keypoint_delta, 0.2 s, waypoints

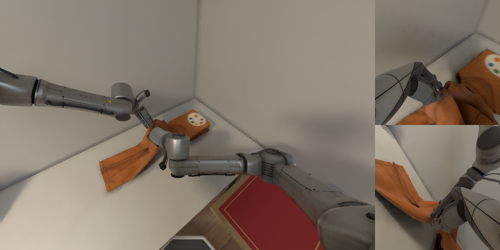R -137 559 417, -5 90 42, -80 -29 52, 0, tips 17 39 135, 26 54 136, 7 57 136, -11 50 130. L -190 541 525, 43 87 -22, 36 -39 -85, 0, tips 17 -43 135, 27 -58 136, 6 -57 136, -11 -51 132. Base. Head 0 46. Camera 672, 0 72 69, 100 0 0

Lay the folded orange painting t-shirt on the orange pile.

R511492509498501497498501497t502518493i497489496m499493497r500500500 L513490508t502483493i496511496m500506497r500500500 B500500500 E499500
